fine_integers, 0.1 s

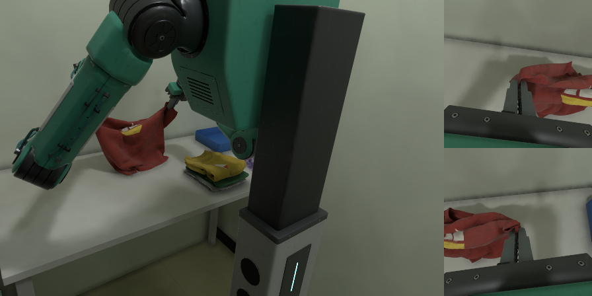R 634 -127 241, 56 12 -82, 13 -99 -6, 3. L 630 217 246, 58 -3 -81, -5 -100 0, 3. Base. Camera -491 524 603, 70 -60 -38, -62 -78 9
63428,-12704,24107,-29049,-1552,-8982,313,62988,21730,24558,29793,-679,9514,284,0,0,0

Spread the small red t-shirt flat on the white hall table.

63315,-12565,24212,-28975,-1466,-9092,0,63064,22260,24783,29786,-643,9673,0,0,-9,1
